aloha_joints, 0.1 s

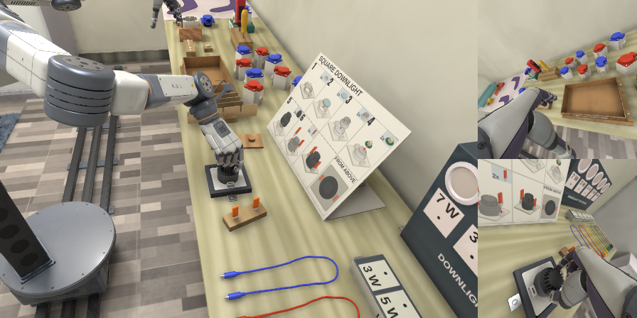R joints 48 91 -73 105 47 -79 115, 389 -612 866, 0 0 -100, 2 -100 0, 25, tips 12 19 124, 15 74 125, 7 45 62, -10 43 56, -22 42 51. L joints 75 2 -60 81 34 -99 60, 621 -67 1056, 0 0 -100, -100 0 0, 96, tips 15 12 123, 21 -106 124, 4 -106 125, -13 -107 122, -28 -104 102. Torso joints 698. Base. Camera -83 -1058 1468, 56 49 -67, 68 -73 4
[1.314, 0.030, -1.054, 1.412, 0.592, -1.730, 1.044, 1.00, 0.015, 0.012, 0.123, 0.021, -0.106, 0.124, 0.004, -0.106, 0.125, -0.013, -0.107, 0.122, -0.028, -0.104, 0.102, 0.837, 1.584, -1.267, 1.827, 0.826, -1.379, 2.015, 0.26, 0.012, 0.019, 0.124, 0.015, 0.074, 0.125, 0.007, 0.045, 0.062, -0.010, 0.043, 0.056, -0.022, 0.042, 0.051, 0.698, 0.000, 0.000, 0.000]

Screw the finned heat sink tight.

[1.314, 0.030, -1.054, 1.413, 0.592, -1.730, 1.044, 1.00, 0.015, 0.012, 0.123, 0.021, -0.106, 0.124, 0.004, -0.106, 0.125, -0.013, -0.107, 0.122, -0.028, -0.104, 0.102, 0.837, 1.587, -1.267, 1.831, 0.825, -1.378, 2.011, 0.33, 0.013, 0.014, 0.124, 0.015, 0.077, 0.125, 0.007, 0.044, 0.067, -0.010, 0.042, 0.058, -0.022, 0.041, 0.053, 0.698, 0.000, 0.000, 0.000]
